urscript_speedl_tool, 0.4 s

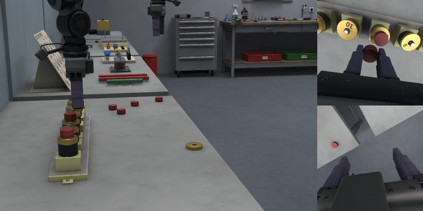R -1 143 2086, 0 100 0, 20 0 98, 94. L -219 265 1206, 0 100 0, -14 0 99, 31. Base. Camera 415, 0 22 97, 100 1 0

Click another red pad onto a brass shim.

speedl(in_tool([0.000, 0.000, 0.000, 0.00, 0.00, 0.00]), a=5) # right
rq_move(0) # right
speedl(in_tool([0.052, -0.128, 0.038, 0.00, 0.00, 0.00]), a=5) # left
rq_move(255) # left
set_base([0.000, 0.000, 0.000])
